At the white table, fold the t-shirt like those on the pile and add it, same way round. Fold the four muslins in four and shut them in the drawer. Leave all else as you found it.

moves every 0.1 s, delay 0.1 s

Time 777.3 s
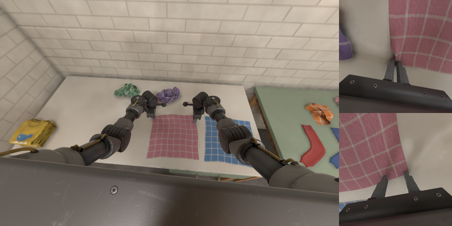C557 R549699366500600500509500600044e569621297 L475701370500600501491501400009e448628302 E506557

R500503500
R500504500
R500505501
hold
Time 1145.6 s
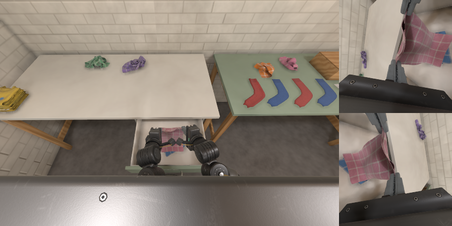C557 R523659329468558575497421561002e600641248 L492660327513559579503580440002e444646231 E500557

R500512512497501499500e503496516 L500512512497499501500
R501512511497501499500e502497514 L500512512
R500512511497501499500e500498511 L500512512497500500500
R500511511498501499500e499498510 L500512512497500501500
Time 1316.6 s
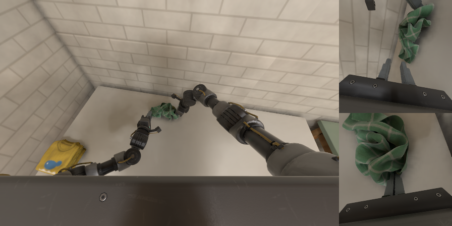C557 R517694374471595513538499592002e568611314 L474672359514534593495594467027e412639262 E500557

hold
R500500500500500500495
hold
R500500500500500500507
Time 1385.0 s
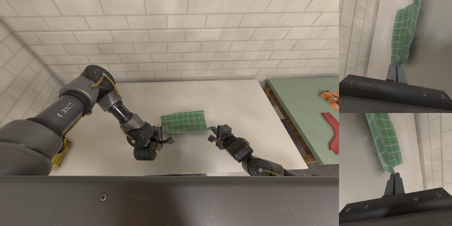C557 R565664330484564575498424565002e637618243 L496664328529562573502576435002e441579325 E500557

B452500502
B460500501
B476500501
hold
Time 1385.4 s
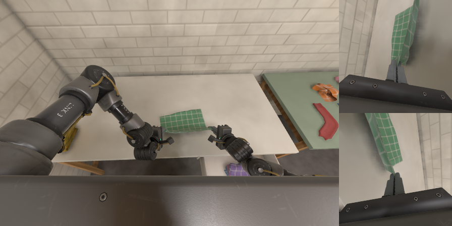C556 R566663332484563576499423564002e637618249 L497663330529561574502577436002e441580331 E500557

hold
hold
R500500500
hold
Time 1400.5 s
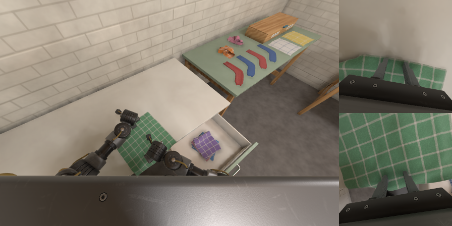C557 R481694303483596520576500565036e559644256 L438694351474593528573500569037e418640267 E500557

L499504500
R500504501499500499497 L499504500500500500495
hold
hold
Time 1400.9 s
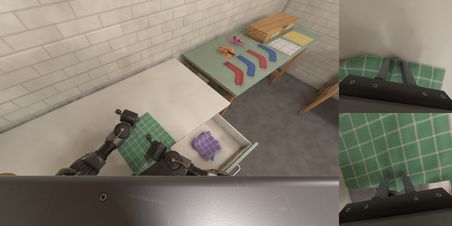C557 R481694303483597520576500565033e559644256 L438694351474592528573500569032e418640267 E500557

R501503500500500500500
R501503500500500500495 L499504500499500500496
hold
R501504501
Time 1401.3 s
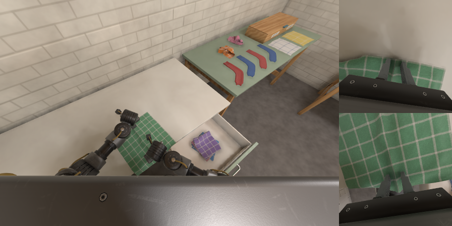C557 R481694303483596520576500565028e559644256 L438693351474593527573500569028e418640267 E500557

hold
R501504501500500500496 L499504500500500500496
hold
hold
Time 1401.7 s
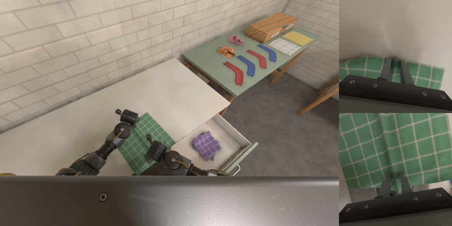C557 R481694303482596520576500565024e559644256 L438694351474592528573500569024e418640267 E500557

hold
R501503500500500499495 L499504500499500500495
R501504501
hold
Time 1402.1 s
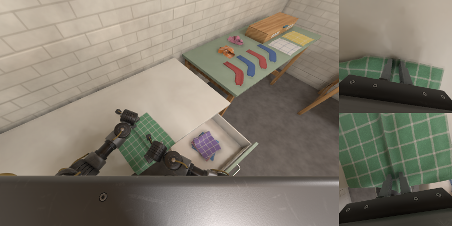C557 R481694303483596520576500565020e559644256 L438694351474593527573500569019e418640267 E500557

L499505500
R501504501499500500496 L499505500500500500496
L499504500
R500504500500500499500
hold
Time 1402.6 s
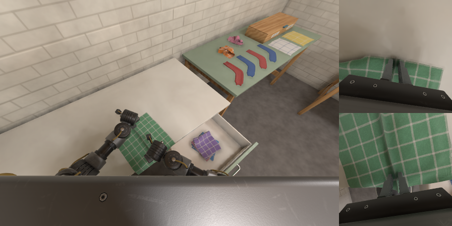C557 R481694303482596520576501565016e559644256 L438694351474592528573500569016e418640267 E500557

R501504501500500499496 L499505500499500500495
hold
R501503501
L499504500
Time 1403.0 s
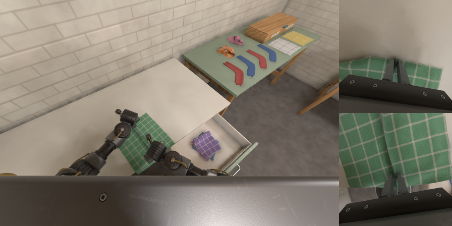C557 R481694303483597520576500565012e559644256 L438694351474593528573500569011e418640267 E500557

R501504501500500500497 L499504500500500500497
R501504501500500500504
hold
L499505500
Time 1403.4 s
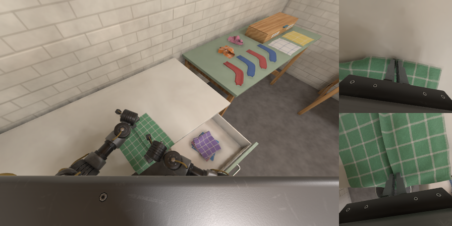C557 R481694303483596520576500565007e559644256 L438693351474592528573500569007e418640267 E500557

R501504500500500500506 L499505500499500500497
hold
R500504500 L499504499499500500505
R500504500499500499500
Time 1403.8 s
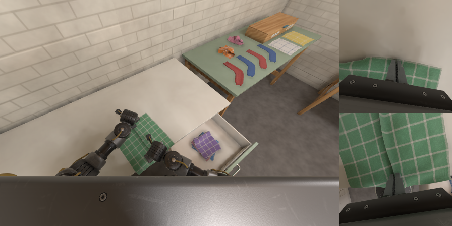C557 R481694303482596521576500565004e559644256 L438694351474593528573500569002e418640267 E500557

R500504500499500499490 L499505500500500500495
hold
L499504499499500500500
hold
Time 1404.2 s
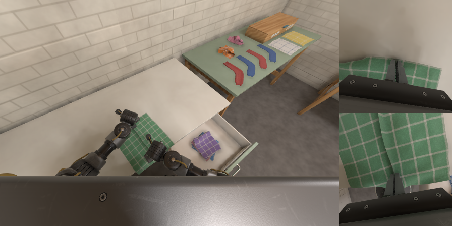C557 R481694303483596520576500565002e559644256 L438694351474592528573499569002e418640267 E500557

hold
L499505499
R501503500
hold
R500504500
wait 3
R501499500500500500500 L500500500500501500500
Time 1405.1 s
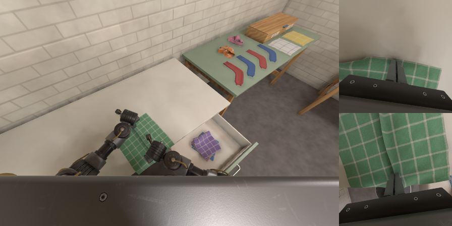C557 R481694303483596520576500565002e559644256 L438694351474593528573500569002e418640267 E500557

R501494500500501501500 L500495500501501500500
R501486501501501502500 L501487501502502500500
R501481500502501502500 L502481501503502500500
R502477500502501502500 L503477501503502500500
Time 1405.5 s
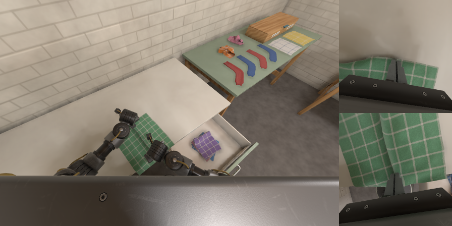C557 R482690302482596521577501564002e560644255 L439690350475592530574498567002e417639266 E500557

R501476500502502503500 L503476502503502501500
R501476501501502504500 L504476504503502502500
R501476502501502505500 L503476504503502503500
R501475502501501505500 L504475504502502504500
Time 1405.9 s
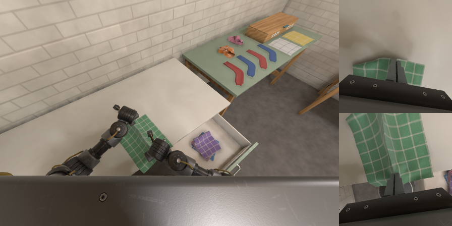C557 R482680303477595524578503562002e562644256 L440680352474590535576497565002e412637268 E500557

R501475501501501505500 L505475505502502505500
R501476501501502505500 L506475505502502505500
R501476502501502505500 L505476505502502504500
R501476502501502505500 L505476505502502504500
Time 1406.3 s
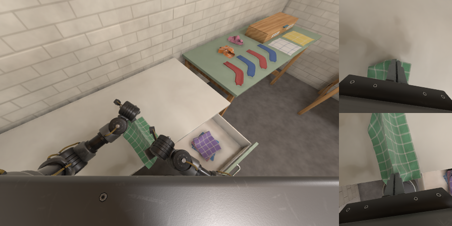C557 R482670303471592526579508561002e562645253 L442670354469587539578500562002e406632276 E500557

R501475502501502505500 L505476505503502504500
R501476502500502505500 L505475505503502505500
R501476502500502504500 L505476504502503505500
R500477501500502504500 L504477504501503504500
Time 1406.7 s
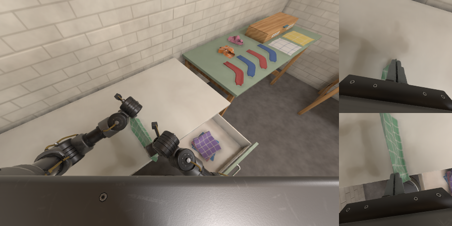C557 R483658304465590527580514558002e560645251 L444658356464583544580503560002e403626286 E500557

R501478502500501503500 L504479504501502503500
R501483501500501503500 L503483503501501503500
R500488501 L502487502502501503500
R500494500500501501500 L501493501
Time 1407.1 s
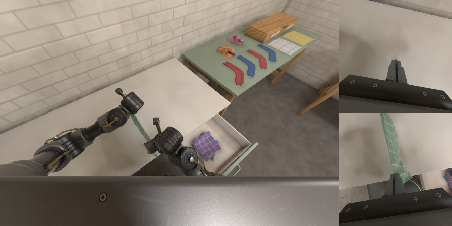C557 R483651305462588528580517557002e557645251 L446651357462580546581506558002e403623290 E500557

hold
hold
R500500500
hold
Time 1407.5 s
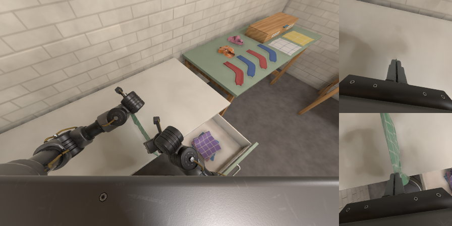C557 R483650305461588528581517557002e557644252 L446650357462580546581506558002e403622290 E500557

hold
hold
hold
hold
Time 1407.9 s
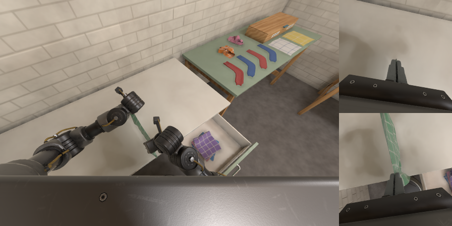C557 R483650305461588528581517557002e557644252 L446650357462580546581506558002e403623290 E500557

hold
hold
hold
hold
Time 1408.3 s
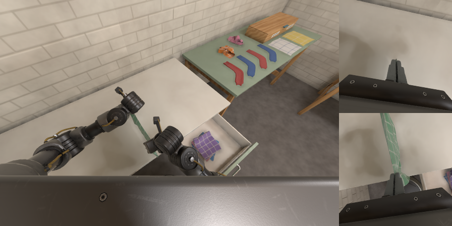C557 R483650305461588528581517557002e557644252 L446650357462580546581506558002e403623290 E500557

hold
hold
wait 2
R500501500 L500501500
R500506500e500507499 L500506500e501507500
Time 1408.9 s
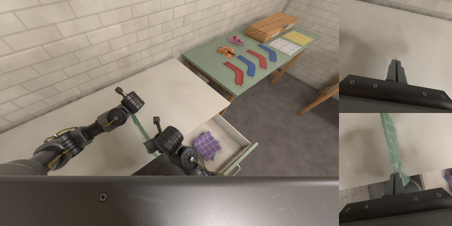C557 R483650305461588528581517557002e557644252 L446650357462580546581505558002e403623290 E500557

R501512500e500513499 L500513500e501514500
R500514500e500515500 L501515500e501516500
R500509500e500510500 L500509500e500510501
Re500504500 L500502500e500503501
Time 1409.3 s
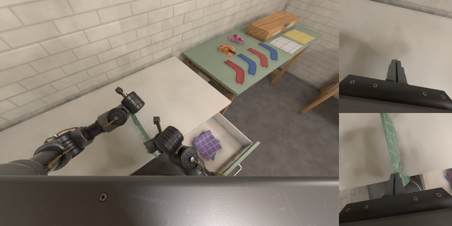C557 R483650305461588528581517557002e557644251 L446650357462580546581506558002e404623290 E500557

hold
hold
hold
hold
hold
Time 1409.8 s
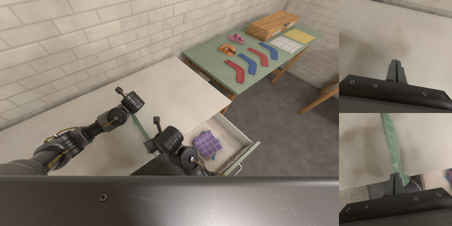C557 R483650305461588528581517557002e557644252 L446650357462580546581506558002e403623290 E500557

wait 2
R504501500500500499500 L504501500499500500500
R508502501500500498500 L509503501
R512505503500499497500 L513505504498500500500
R514507505500499497500 L515507506
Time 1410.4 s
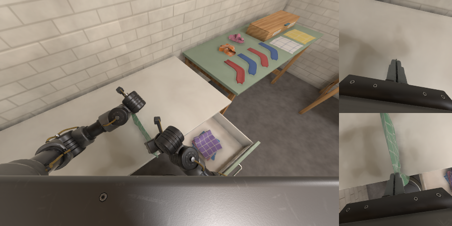C557 R485651305463589528581516557002e559645252 L448651358461580545581506558002e407623292 E500557

R516511506 L516510507498501500500
R516514508499500499500 L517513507
R516515508499500498500 L516513508499500500500
R516513509499500498500 L516513509
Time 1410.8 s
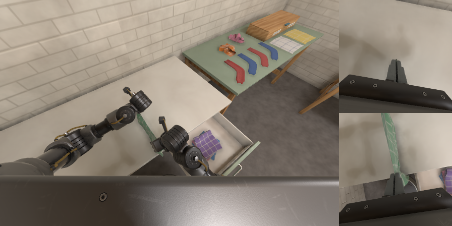C557 R491655308465590527581514558002e560645247 L454656360462581544582508557002e413624294 E500557

R516512510498500498500 L516512510499500500500
R515512511498500498500 L516512511
R515512512498500498500 L516512511499500501500
R515512512498500498500 L515512511499500501500
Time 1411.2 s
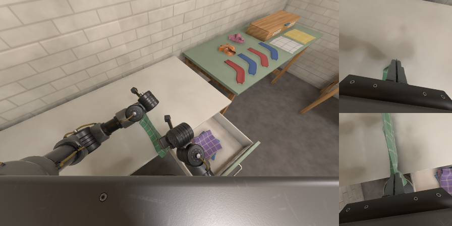C557 R497660312467591525581513557002e559645244 L460660364461582542581509558002e419625296 E500557

R515512512498500498500 L515512511499500500500
R515513511498500497500 L514513511499500500500
R514513511498500498500 L514513511499500500500
R513514511498499498500 L514513511498501500500
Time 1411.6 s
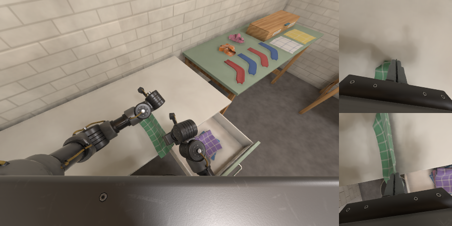C557 R504666317471593521581513557002e555645243 L467666370460582541581511558002e430624299 E500557

R513514511498499498500 L514514511
R514514511498500497500 L513514510499500500500
R514514511498500497500 L513514510499500501500
R513515511498500498500 L514514511
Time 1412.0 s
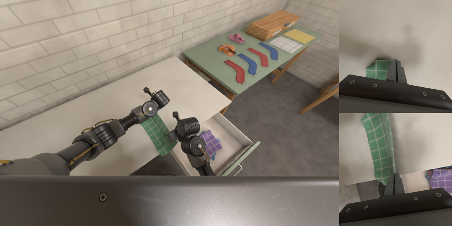C557 R510672322473595518581512558002e554645245 L473672374460583539581512557002e438623301 E500557

R513515511498500498500 L514515511499500500500
R513515510498500498500e502500509 L513515510498500500500
R513515510498500498500 L513515510
R512515510498500497500 L513515510499500500500
